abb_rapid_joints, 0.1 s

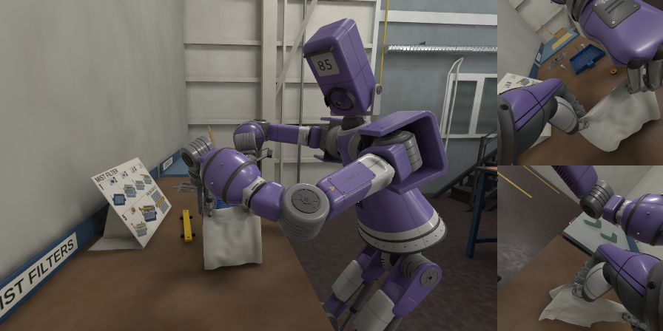R joints 121 32 -98 112 103 -48 -14, 405 50 180, 0 0 -100, 0 100 0, 1, tips 14 33 124, 20 49 125, 4 50 125, -13 47 122. L joints 90 25 -48 80 88 -89 -44, 542 51 180, 0 0 -100, 0 100 0, 1, tips 16 -36 125, 21 -52 126, 4 -51 125, -12 -47 122. Torso joints 446. Base. Camera 490 782 465, -9 -98 -19, -100 9 0
T_ROB_R: MoveAbsJ [121.5,31.7,-97.6,111.8,102.8,-47.9,-14.1], vmax, fine, tool0;
T_ROB_R: g_MoveTo 1.4;
T_ROB_R: Set_thumb [14.2,33.4,124.4];
T_ROB_R: Set_index [20.3,49.5,125.2];
T_ROB_R: Set_middle [4.0,50.2,125.0];
T_ROB_R: Set_ring [-12.5,47.2,121.6];
T_ROB_L: MoveAbsJ [90.1,25.2,-47.6,79.6,88.0,-88.9,-44.4], vmax, fine, tool0;
T_ROB_L: g_MoveTo 0.7;
T_ROB_L: Set_thumb [16.3,-35.6,124.6];
T_ROB_L: Set_index [21.1,-51.6,125.7];
T_ROB_L: Set_middle [4.4,-50.8,125.4];
T_ROB_L: Set_ring [-12.4,-47.1,121.7];
Set_torso [446.1];
Set_base [0.0,0.0,0.0];

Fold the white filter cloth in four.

T_ROB_R: MoveAbsJ [122.8,37.0,-96.1,113.7,106.8,-50.9,-18.1], vmax, fine, tool0;
T_ROB_R: g_MoveTo 0.5;
T_ROB_R: Set_thumb [16.5,46.5,120.5];
T_ROB_R: Set_index [19.9,42.1,122.2];
T_ROB_R: Set_middle [4.3,46.5,123.1];
T_ROB_R: Set_ring [-12.3,46.9,121.1];
T_ROB_L: MoveAbsJ [92.7,21.3,-48.4,78.6,87.1,-89.0,-41.0], vmax, fine, tool0;
T_ROB_L: g_MoveTo 0.0;
T_ROB_L: Set_thumb [16.2,-48.0,120.3];
T_ROB_L: Set_index [20.3,-43.9,122.8];
T_ROB_L: Set_middle [4.1,-47.4,124.0];
T_ROB_L: Set_ring [-12.4,-46.9,121.6];
Set_torso [445.2];
Set_base [-0.1,-0.1,0.0];
